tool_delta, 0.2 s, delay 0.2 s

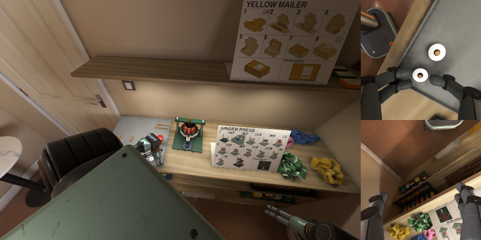R 447 669 18, 17 97 19, -75 0 66, 126, tips 0 -75 146, 12 74 147, -12 74 147. L -154 828 372, 0 100 -1, -40 1 92, 28, tips 0 23 130, 12 -22 130, -12 -22 131. Base. Head 41 48. Camera 1705, 0 74 67, 100 0 0

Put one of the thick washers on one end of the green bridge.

R500500500500500500500 L500500511500500500492t500498499i500504500m500504500 B500500500 E499500
